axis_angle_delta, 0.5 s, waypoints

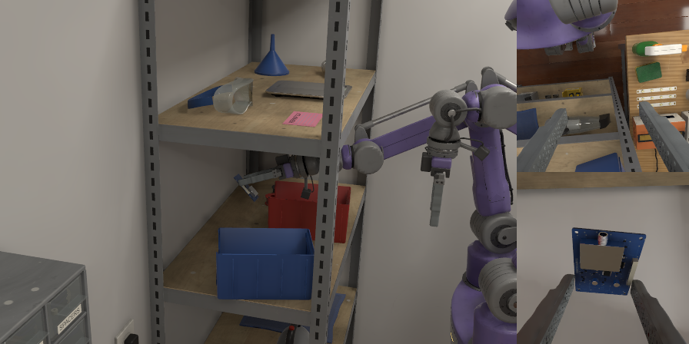R 652 -26 199, 94 14 -32, -8 98 18, 63. L 151 199 259, 0 0 -100, 0 100 0, 80. Camera 205 1534 796, 24 -91 -33, -96 -26 2

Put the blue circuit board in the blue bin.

right position: -2.6 18.5 -0.3; rotation: -0.83 -0.16 0.53 22.7; gripper: 5.5
left position: 0.0 0.0 0.0
